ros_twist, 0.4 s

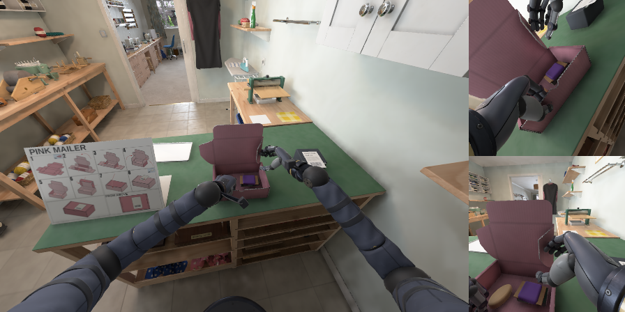R 602 -147 153, 38 65 -66, 91 -13 40, 48, tips 15 14 124, 21 76 125, 4 79 125, -13 80 121, -28 82 109. L 513 -10 51, 15 -7 -99, -91 39 -16, 0, tips 15 -42 123, 20 -56 125, 4 -51 125, -12 -45 119, -27 -50 108. Base. Head -3 42. Camera 134 -5 605, 74 -4 -67, -5 -100 0

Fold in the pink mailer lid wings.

right_twist: {linear: {x: 0.004, y: 0.006, z: 0.001}, angular: {x: 0.01, y: -0.03, z: -0.01}}
right_gripper: {position: 0.048}
right_thumb: {thumb_x: 0.000, thumb_y: 0.000, thumb_z: 0.000}
right_index: {index_x: 0.001, index_y: 0.003, index_z: 0.002}
right_middle: {middle_x: 0.000, middle_y: 0.000, middle_z: 0.000}
right_ring: {ring_x: 0.000, ring_y: 0.000, ring_z: 0.000}
right_little: {little_x: 0.000, little_y: 0.000, little_z: 0.000}
left_twist: {linear: {x: 0.000, y: 0.000, z: 0.000}, angular: {x: 0.00, y: 0.00, z: 0.00}}
left_gripper: {position: 0.000}
left_thumb: {thumb_x: 0.000, thumb_y: 0.000, thumb_z: 0.000}
left_index: {index_x: 0.000, index_y: 0.000, index_z: 0.000}
left_middle: {middle_x: 0.000, middle_y: 0.000, middle_z: 0.000}
left_ring: {ring_x: 0.000, ring_y: 0.000, ring_z: 0.000}
left_little: {little_x: 0.000, little_y: 0.000, little_z: 0.000}
cmd_vel: {linear: {x: 0.000, y: 0.000}, angular: {z: 0.000}}
head: {pan: 0.00, tilt: 0.00}
